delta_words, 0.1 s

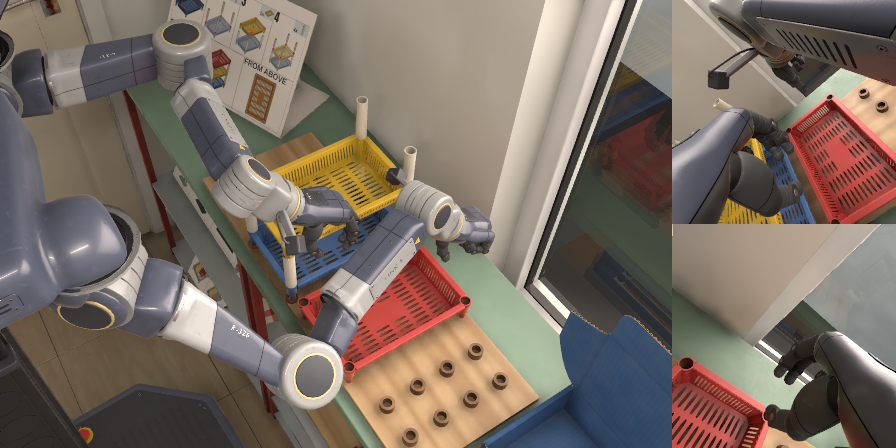R 211 1036 772, -1 100 0, 82 1 57, 32, tips 15 23 124, 24 70 125, 6 70 125, -9 40 66, -21 39 60. L -11 948 716, 6 100 4, -89 7 -45, 32, tips 15 -23 124, 24 -70 125, 6 -70 125, -10 -40 66, -22 -39 59. Base. Camera 1215, 0 78 63, 100 0 0

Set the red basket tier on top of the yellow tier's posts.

R right 8 down 52 away 7 cw 2 tipright 1 open 1t500500500i500501500m500500500r500500499l500500500 L left 20 down 49 near 18 tipaway 1 ccw 3 tipright 2t500500500m500500500r500500500l501500500 B500500500
